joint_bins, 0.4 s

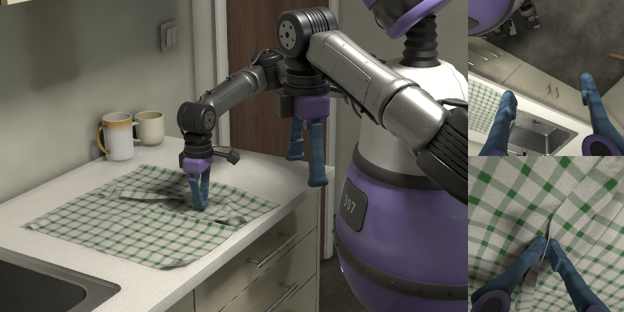R joints 69 72 -81 116 79 -84 80, 401 -360 24, -1 -2 -100, 58 82 -2, 1. L joints 121 53 -83 119 -57 108 -108, 340 231 328, 0 0 -100, 0 100 0, 100. Torso joints 291. Camera 699 1293 763, -21 -91 -35, -97 23 -2

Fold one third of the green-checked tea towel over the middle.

145 88 127 102 136 71 153 0 128 128 128 128 128 128 128 255 128
